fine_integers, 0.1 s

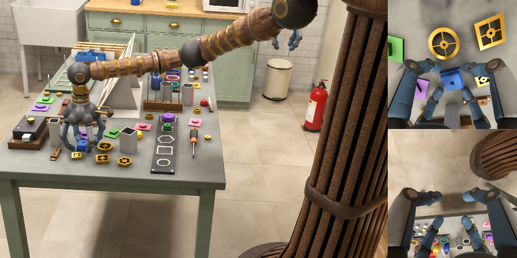R 525 -301 308, 0 0 -100, 0 100 0, 69, tips 0 -45 179, 44 0 179, 0 44 179, -44 0 179. L 642 647 23, 0 0 -100, -100 5 0, 69, tips 0 44 179, 45 0 179, 0 -44 178, -44 0 179. Base. Camera -680 1238 872, 67 -57 -48, -62 -78 6
52516,-30085,30772,-1,-31402,0,6922,0,-4453,17924,4437,3,17881,-1,4429,17875,-4429,2,17876,64195,64739,2297,-21585,22783,33,6866,0,4395,17860,4452,-31,17863,-19,-4431,17842,-4427,-14,17868,0,0,0

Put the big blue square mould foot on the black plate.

52529,-30072,30769,1,-31411,5,6897,0,-4449,17929,4448,2,17907,-1,4496,17905,-4496,2,17906,64185,64756,2307,-21586,22782,19,6292,0,3895,17860,3952,-31,17863,-20,-3981,17842,-3927,-13,17868,-1,-1,0
